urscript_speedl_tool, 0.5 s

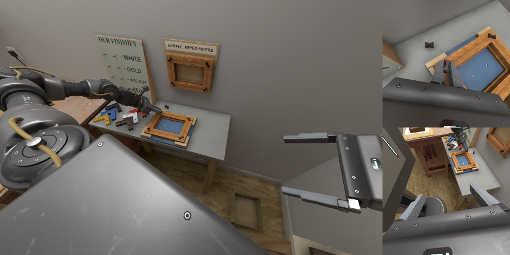R 216 267 113, -70 61 37, 37 -14 92, 110. L -203 547 571, 59 74 32, 48 0 -88, 15. Camera 609, 0 78 62, 100 0 0

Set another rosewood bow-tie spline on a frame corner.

speedl(in_tool([0.000, 0.000, 0.000, 0.00, 0.00, 0.00]), a=5) # right
rq_move(0) # right
speedl(in_tool([-0.009, -0.001, 0.006, 0.02, 0.00, -0.02]), a=5) # left
rq_move(255) # left
